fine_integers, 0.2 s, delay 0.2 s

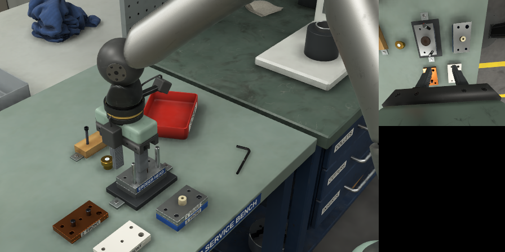R 533 79 116, 0 0 -100, -100 1 0, 51. Camera -35 583 741, 53 -63 -58, -77 -64 0
53250,7932,11589,-22104,22274,-45,5115

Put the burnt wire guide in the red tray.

57245,1505,9997,-22152,22296,-16,4415
